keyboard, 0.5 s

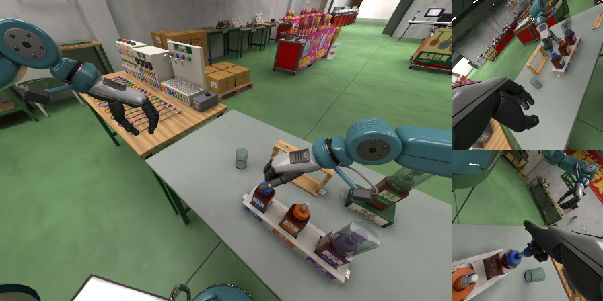R 144 362 247, -4 98 20, -98 -8 18, 0, tips 65 96 80, 22 49 70, 5 49 73. L -228 249 334, 0 100 0, -92 0 -39, 22, tips 15 -29 124, 24 -65 126, 7 -65 126. Base. Head 12 45. Camera 1341, 0 70 71, 100 0 0

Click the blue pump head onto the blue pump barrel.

R> d1 f13
